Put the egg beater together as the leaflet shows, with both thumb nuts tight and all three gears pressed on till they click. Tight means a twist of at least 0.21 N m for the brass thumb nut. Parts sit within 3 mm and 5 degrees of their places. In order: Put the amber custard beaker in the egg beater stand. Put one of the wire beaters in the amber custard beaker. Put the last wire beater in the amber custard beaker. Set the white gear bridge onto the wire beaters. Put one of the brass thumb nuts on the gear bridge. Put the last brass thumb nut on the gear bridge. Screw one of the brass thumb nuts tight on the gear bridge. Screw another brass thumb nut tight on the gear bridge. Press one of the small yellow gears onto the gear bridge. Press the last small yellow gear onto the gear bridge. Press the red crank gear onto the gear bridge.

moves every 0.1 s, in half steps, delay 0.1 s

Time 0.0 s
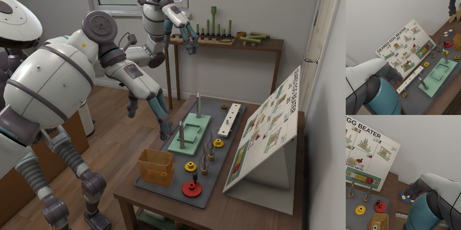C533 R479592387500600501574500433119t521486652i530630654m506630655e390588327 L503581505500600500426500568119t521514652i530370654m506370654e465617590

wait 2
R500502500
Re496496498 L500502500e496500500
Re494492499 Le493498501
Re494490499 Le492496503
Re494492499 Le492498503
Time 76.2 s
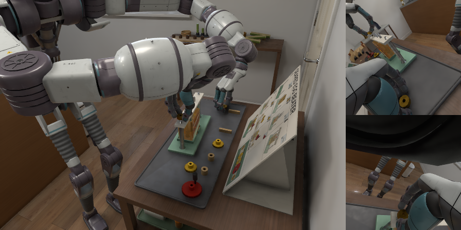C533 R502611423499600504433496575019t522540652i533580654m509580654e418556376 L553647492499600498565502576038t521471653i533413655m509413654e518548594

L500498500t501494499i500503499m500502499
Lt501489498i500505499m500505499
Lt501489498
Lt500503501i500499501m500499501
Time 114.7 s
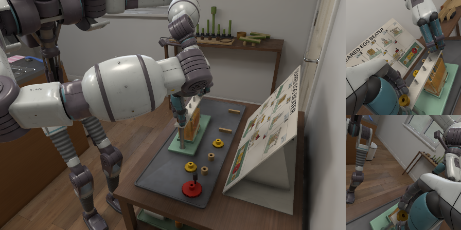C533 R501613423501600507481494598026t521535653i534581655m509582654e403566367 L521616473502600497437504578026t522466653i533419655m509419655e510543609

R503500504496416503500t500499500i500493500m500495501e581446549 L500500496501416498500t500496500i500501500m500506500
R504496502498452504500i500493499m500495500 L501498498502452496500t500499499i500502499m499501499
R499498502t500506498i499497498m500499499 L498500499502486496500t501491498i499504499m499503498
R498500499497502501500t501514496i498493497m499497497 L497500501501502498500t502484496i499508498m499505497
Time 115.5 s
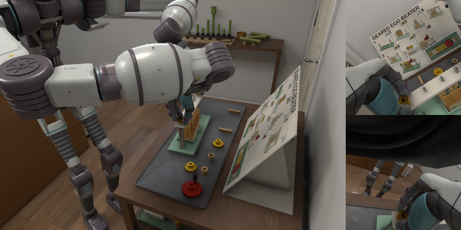C533 R502614423497600505436494577018t521538653i534576655m508576653e417558376 L521616473504600498407505538018t521463653i534424655m509424654e517549596

R497498501500578500500m500497499 L500498500500580500500m499508497
R497498501503582499500t502513497 L499500502500582500500
R497498501503576499500t503515496i499492498m500496499 L499500502497576501500
R497498501501570498500t504517495m500496498 L500500500497572501500
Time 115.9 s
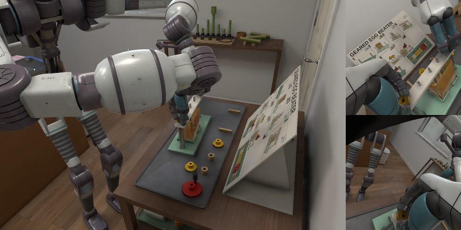C533 R502614423499600505477495597017t520538653i534575654m509576653e406561368 L521616473504600498435504575018t521463653i533424655m509424654e511545608

R497498501502564496500t504518495i498491497m500495498 L500500500497566501500
R497498501504560497500 L502500501497560501500
R497498501503560499500e441496470 L502500501499556502500
R498498504501560498500 L502500501499558502500
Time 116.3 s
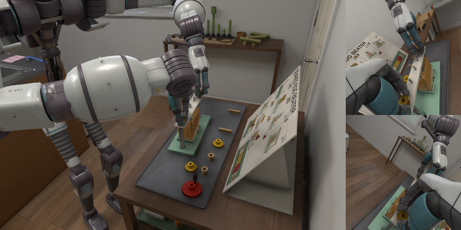C533 R501613423501600505525495597016t519538653i534574655m509576653e392564360 L521616473502600496478504597018t521463653i533425655m508424654e508542612

R498498504501558498500 L502500501499558502500e514496480
R498498504502558496500 L500500500499558502500
R499498502501560498500e459476478 L500500500500560500500
R499498502501562498500e469460481 L500498500500562500500
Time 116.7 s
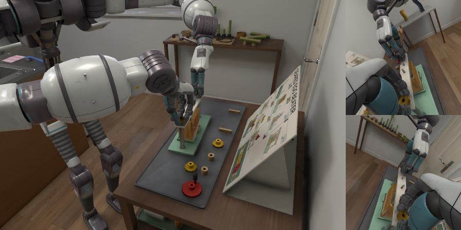C533 R501613423503600504563495577016t519538653i534574654m509576653e382561355 L522616473500600495519505598018t521463653i533424655m508424654e510542609

R498498504499562497500t506517495 L500498500502564501500
R498498504499562497500e485478490 L500500500502564501500
R498500504500564500500 L500500500502566501500
R498498504500568500500 L500498500502568501500
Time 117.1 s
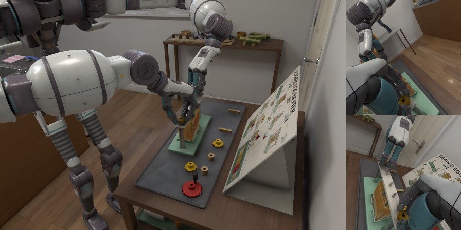C533 R501613423505600502591495542016t519538653i534575655m509576653e377554352 L522616473498600495560505580018t521463653i533424655m508424654e516545600

R498498504498572499500 L501498498502570501500
R500498504496578498500 L500500500503578499500e534510414
R500498504496588498500 L500500500503590499500
R501498503498596499500e573530537 L501500498504596497500e533506394
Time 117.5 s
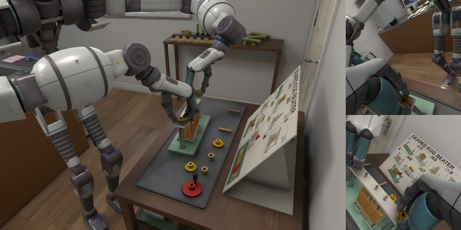C533 R501614423505600501599495490016t520539653i534575655m509576653e380559354 L522616472495600497592506539018t521463653i533424655m508424654e522548585

R501498503498598499500 L499500497504598497500e529494397
R501498503496586500500t503511497i499493498m500497499 L498498499504586497500t501488497i499506498m500505498
R501496503495550502500t501503500i500498500m500499500 L500498500505550498500t500497500i500501500m500501500
Rt499500500i500501500m500501500 Lt499500500i500499500m500499500
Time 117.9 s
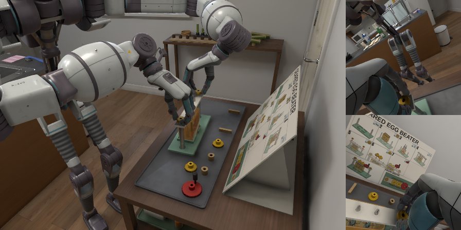C533 R501614423505600498569496427017t520538653i534575655m509576654e396566363 L521616472495600500595505469019t522463653i533424655m508424655e528548564

Rt501500500 Lt500501500
Rt500500499i499501500m500501500 Lm500499499
Rt500499500i500501500m500501500 Lt500501500i500499500
Rt500496500i500504500m500504500 Lt500503500i500496500m500496500
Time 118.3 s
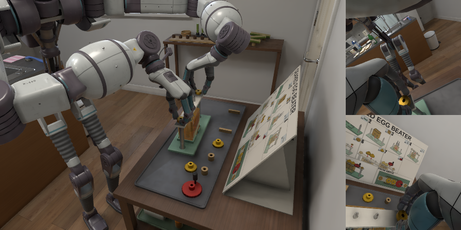C533 R501613423504600497567495426021t520537653i534578655m509578654e397566364 L521616472495600502594505466022t522465654i533422655m508422654e528548563

R500500500500500500500t501492500i500510499m500509500 Lt500507499i500491499m500492500
Rt501494500i499508499 Lt500505499i500493499
Rt501497500m500504500 Lt500502500i500496500
hold
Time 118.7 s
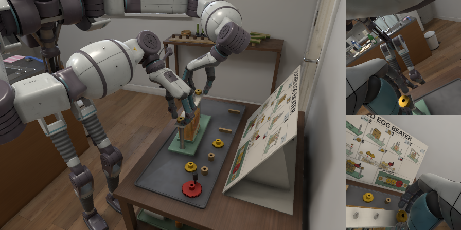C533 R501613423504600497567495426034t521531653i534585654m509586654e397566364 L521616472496600502594505466034t521470653i533415654m508416654e528548563

R501500498500478500500i500499500 L500500500500476500500
R500500500500436500500e441476461 L502500501500436500500e490494559
R496500498500408500500 L501498503498408499500m501500500
R494496499503400499500e412464452 L500496504497400501500
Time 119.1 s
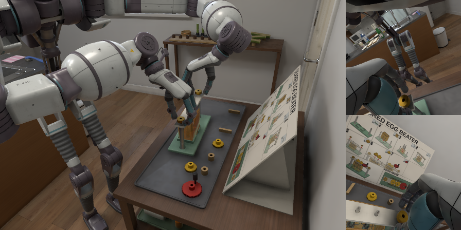C533 R502614423504600497580495441035t521530653i534586654m509586654e392564361 L522616472495600502599505487035t521470654i533414655m508414654e527548568

R496496498504406497500 L498496504497406501500
R500496496504416497500 L501498503497416501500e466484595
R502500496504424500500e469458481 L501500503497426501500
R503498495504430500500e486450487 L501500503496430500500
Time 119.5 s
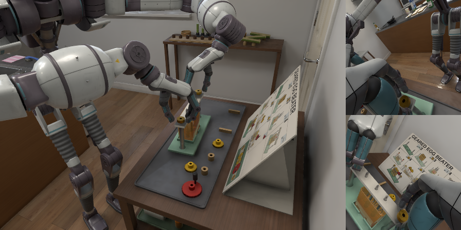C533 R501613423505600499600495504035t521530653i534585654m509586654e379557353 L522616473496600499586503551035t521470654i533414655m509414654e521546588

R502496496503434499500 L499498502496434500500
R501500498503436499500 L496500503497436501500
R503498499504438500500 L497498501498436499500
R505498498504438500500 L498500499498436499500
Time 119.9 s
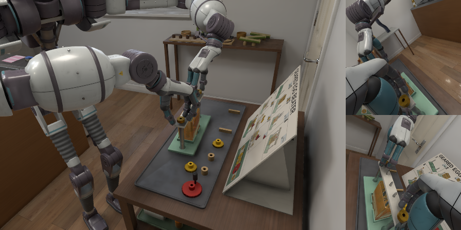C533 R501613423505600501586495551035t521530653i534585654m509586654e378550351 L522616473497600497552504585035t521470654i533414655m509414654e515543601

R504498500502438501500e527558522 L498500499496438498500
R504498500502440501500e535582530 L497500501496440498500
R502500501502440501500e541578535 L497498501498442499500
R500502500499440502500 L497500501498442499500
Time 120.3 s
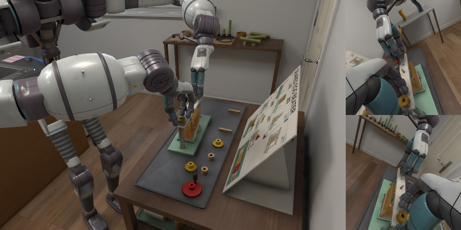C533 R501613423504600505556494583035t521530653i534585654m509586654e383560355 L522615473500600496509504599035t521470654i533414655m509414654e510541610

R503498499499442502500 L499496497498442499500
R504500500499442502500 L498500499498442499500
R504500502499438502500t500503500i500498500m500497500 L498500499499438497500t500495500i500504500m500503500
R504498502499432502500t500504500i500497500m500496500 L498500499499432497500t500494500i500505500m500505500
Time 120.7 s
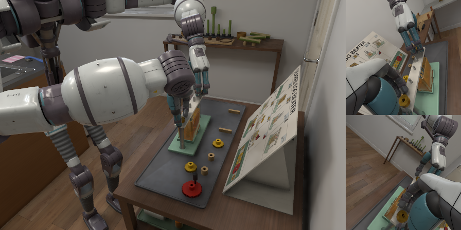C533 R501613422502600506516494598035t521530653i534585654m509586654e393567362 L521616473501600496468504595035t521470654i533414655m509414654e508541612

R504500500499426502500t500504500m500496500e579482544 L499500497499428497500t500494500i500506500e520526467
R504502502497418501500t500504500i500497500m500496500 L500500496499418497500t500495500i500506500m500505500
R503500504497408501500t500503500i500497500m500496500e591458556 L500500496501406498500t500495500i500506500m500505500
R502498501497422501500t500503500i500497500m500496500e573444546 L500498496501422498500t500495500i500501500m500505500
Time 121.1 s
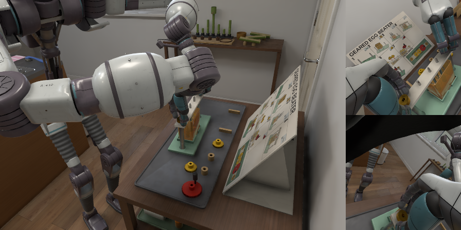C533 R501614423500600507464494593027t521535653i534582654m509582654e408565370 L521616473503600497425504565023t522463654i534420655m509420654e512546606

R502498501t500498500i500497500m500496500 L501498498502462496500t500500499m500505500
Ri500497500m500496500 Lt502493498i500504499m499501499
R497500501499502502500t500501500i500501500m500501500 L498500499503502499500t502486496i499507498m499503498
Rt501508499i500499500m500499500 L499498497t502484496i499508498m499504498
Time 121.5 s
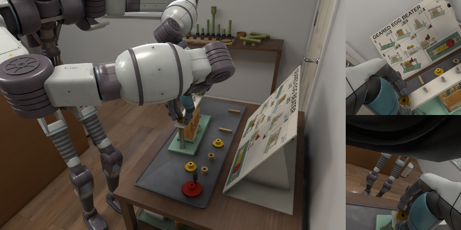C533 R502614423498600505435495576023t521535653i534579654m509577654e417558376 L521616473504600498407505536020t521464654i534422655m509424655e517550596

R501500498499504502500t501514497i499496499m500497498 L501498498500504500500i499508498m500505498
R500500500499524502500t502516496i499494499m500494498 L501498498500524500500t502485496i499509498
R497500501500560500500t502515495i499494498m500494497e448514460 L500498500500562500500t503483495i499509497m500505498
R497498501501582498500t502515496 L500498500498582499500t503481495i498509497m500505498
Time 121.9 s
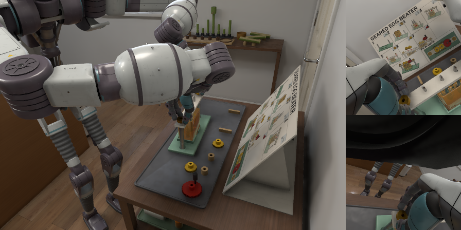C533 R502614423497600505445494584018t521539653i534578654m509576653e413559373 L521616473504600499412504548018t520462653i534424655m509425654e514547602

R496498500501582498500t501515496 L500498500498582499500t503480494
R497498501503574499500 L500498500497576501500i498510497
R499498502503570499500 L500498500497570501500t502482495
R496498503504564497500 L500498500497564501500
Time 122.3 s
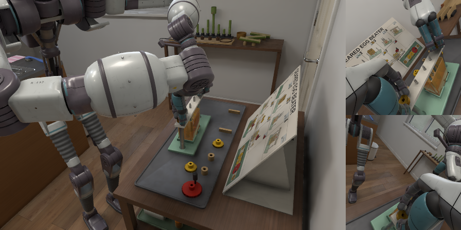C533 R502613423500600505493495600017t521539653i534577654m509576653e401562365 L521616473503600497448504585017t521461653i534423655m509424654e509544610

R496498503502560496500 L500498500497560501500
R498498504501560498500e441494470 L501498498499558502500
R498498504501560498500 L501498498499560502500
R498498504502560496500 L500498500499562502500
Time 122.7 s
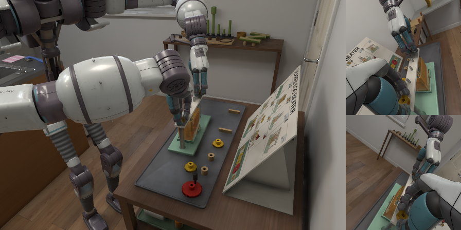C533 R502613423502600504538495592017t520539653i534577654m509576653e388563358 L522616473501600496490504599017t520461653i534423655m509424654e508543612

R498498504502560496500e454480476 L500498500499562502500e521504470
R498498504501562498500 L499498497502562501500
R498498504501562498500e473460483 L501498498502562501500
R498500504501562498500 L500498500502564501500
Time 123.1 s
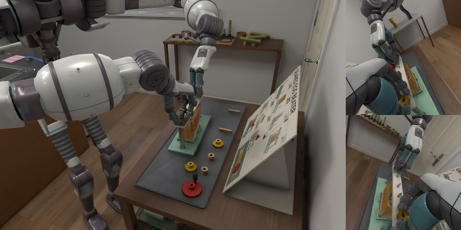C533 R501613422503600503574495567017t520539653i534577654m509576653e379558353 L522616473499600495534505594017t521462653i534423655m509424654e512544606

R498500504501564498500 L498498499502564501500
R500500504501566498500t504515495 L498498499502566501500
R500500504499570497500e510518507 L498498499502570501500
R501498503498574499500 L500498500502574501500e534514419
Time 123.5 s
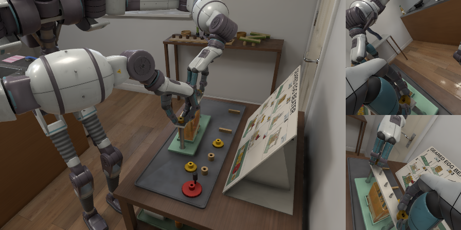C533 R501613423504600502597495526017t520539653i534577654m509576653e376556352 L522616472497600496572505569017t521461653i534423655m509425654e518547596

R503498504498582499500 L500498500503584499500
R503498504498592499500 L498498499503592499500e535510399
R503498504496596500500e581530543 L498500499505598498500e533502394
R503498504496598500500t502514496 L498498499505598498500e527494396
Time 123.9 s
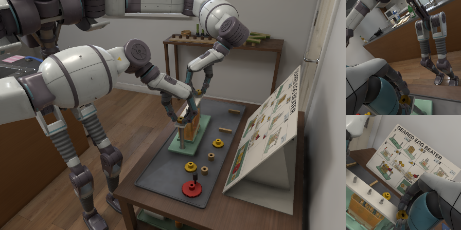C533 R501614423505600501594496467017t521539652i534577654m509576653e384562356 L522616472495600497599505516017t521461653i534423655m509425654e524550579

R503498504496574500500t501507498i499497499m500498499 L500498500505574498500t501491498i499505499m500502499
Rt500501500i500501500m500501500 Lt499500500i499500500m500499500
R502496501t501500500 L499498502t500501500i500500499
Rt501500500i500501500m500501500 Lt500501500i500500499
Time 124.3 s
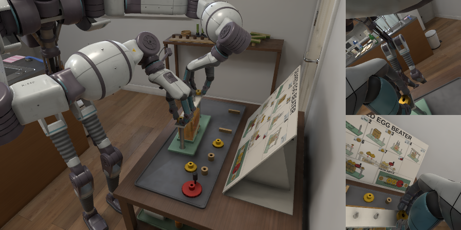C533 R501614423504600498567496426019t520538653i534578654m509577653e397566364 L521616472495600501594505467020t521463654i534421655m509423654e528550564

Rt501500500i500501500m500501500 Li500499500m500499500
Rt501499500i500502500m500501500 Lt500501500m500498500
Rt501495500i500505500m500506500 Lt500505499i500495500m500494500
Rt501493500m500507501 Lt500508499i500493500m500491500
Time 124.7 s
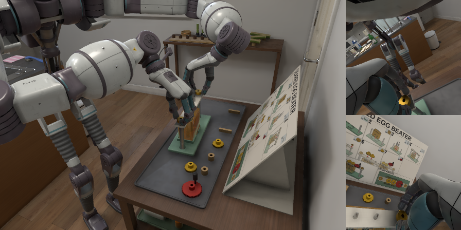C533 R501613423504600497567495426022t521536653i534580654m509578653e397566364 L521616472495600502594505467022t521464654i534420655m509422654e528550564

Ri500504501 Lt500506499m500493500
Rt500497500m500503501 Lt500502500i500497500m500497500
R500500500500496500500 L500500500500496500500
R498500499500462500500i500501500e465484475 L500500500500462500500
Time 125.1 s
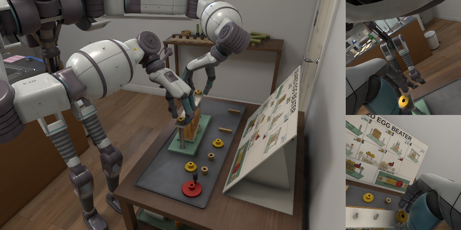C533 R501613423504600497567495426035t522530653i534585655m509585654e397566364 L521616472495600502594505467036t521471653i534414655m509414654e528550564

R498500499500422500500 L501498503500422500500e485492573
R496498498500404500500 L500496504498404499500
R496494500503402499500e417466456 L500494504497402501500
R496498498504410500500 L500498504497410501500
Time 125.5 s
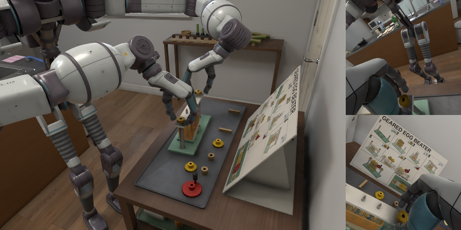C533 R501613423504600497593495463035t522530653i534586655m509585654e387561357 L522616472496600501599504512036t521470653i534414655m509414654e525549576

R500498496505420498500 L501500503497420501500
R502500496505426498500e473454483 L500502500497428501500e467482579
R503498495503432499500 L500500500496432500500
R503496495503436499500 L499496502496436500500
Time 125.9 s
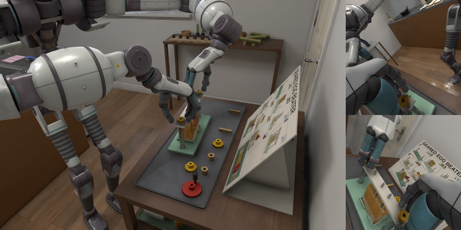C533 R501614423505600500597495523035t522530653i534586655m509585654e377554352 L522616473496600499575504566035t521470653i534414655m509414654e519546593

R501500498504438500500 L498500504497438501500
R503498499503440499500 L499498502498438499500
R504498500502440501500e524532514 L498498499498438499500
R502500501502440501500e531564524 L498500499496440498500
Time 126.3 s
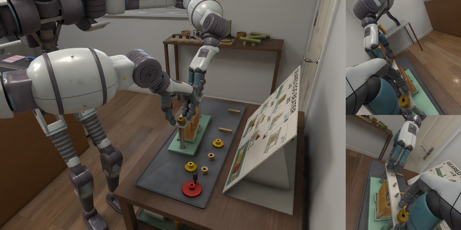C533 R501613423505600503574494567035t522530653i534586655m509585654e380553353 L522615473498600497533504594035t521470653i534414655m509414654e512543607

R503498499502440501500e536584532 L497500501496440498500
R502500501502440501500e545570535 L497498501498440499500
R502500501499440502500 L498498499498442499500
R503500499499442502500 L498500499499442497500
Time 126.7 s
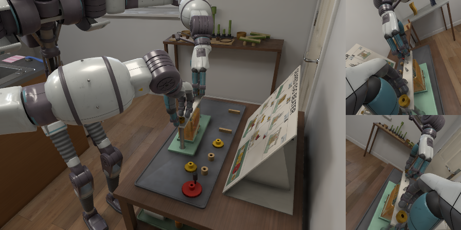C533 R501613423504600506539493592035t522530653i534586655m509585654e388566359 L522615473500600496490504599035t521470653i534414655m509414654e508542612

R504498500499442502500i500499500m500499500 L498498499499442497500t500498500i500502499
R502500501499436502500t500504500i500495500m500495500 L496500498499438497500t500495500i500506499m500504500
R502500501499430502500e576486540 L497500496499430497500t500495500i500505500
R504500502499424502500i500495500m500495500 L499500497499424497500t500495500i500504500m500504500e522530462
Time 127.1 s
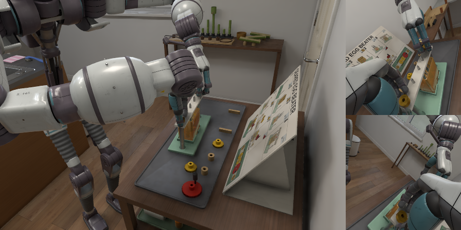C533 R501613423502600506501494600033t522530653i534584655m509584655e397567364 L521616473502600496454504589032t521468653i534416654m509415654e508543612

R504500502496414503500t500503500i500495500m500495500 L500498496501416498500t500496500i500504500m500505500
R503500504496406503500t500503500i500495500m500495500e592452557 L501500498501408498500t500497500i500505500
R502500501496434503500i500495500m500495500e564448537 L502500496501432498500t500496500m500505500
Rt499503500i500499500m500495500 Lt500501500i499500500m500505500
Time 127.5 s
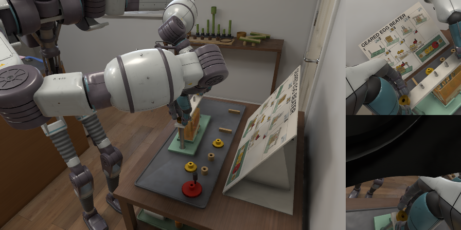C533 R501614423499600506444494583023t522535653i534578655m509577655e414561374 L521616473503600497412504547021t521463653i534422654m509421654e515550601

R498498499t499504501m500499500 L498498499504496497500m500505500
R498500499499502502500t500504500m500500499 L498500499502504496500m500505500
Rt501504499i499495499m500497499 L498500499501504498500t501493499i500504500m500502499
R500502500500506500500t502510497i499492498m500493497 L498500499500506500500t502486497i499507498m499505497
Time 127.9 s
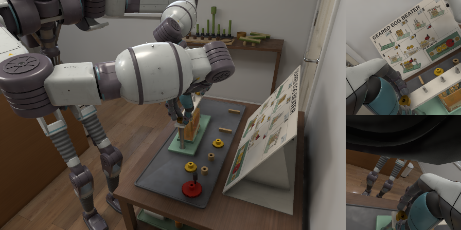C533 R502613423497600505435494576020t521537654i534578655m509576655e418557376 L521616473505600498407505537021t521465653i533421655m509425655e517552596

R498500499500534500500t502514495i499490497m500490496 L498500499500534500500t502480495i499510497m499507496
R498500499500570500500t501512497i499492498m499492497 L500500500500570500500t502484496i499508498
R498500499501584498500t501513496 L500498500500584500500t502484495i499507498
R498500499501580498500t502516496i498492498m499492497 L500498500497580501500t501483495i499508498m500507497
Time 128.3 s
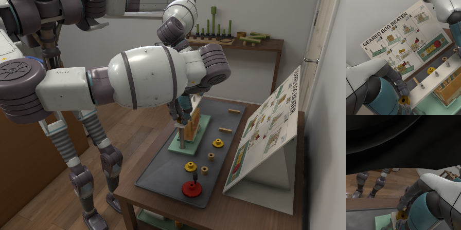C533 R502614423498600505464495593017t521537653i534575655m509574654e408561369 L521616473504600498424504565016t522461653i534423655m508425654e511547607

R498500499503574499500t502517495i498492497 L500500500497574501500
R498500499503568499500e427508459 L502500501497568501500
R498498499502564496500 L501498498499562502500t500484495i498508497
R497498501502560496500 L501498498499560502500
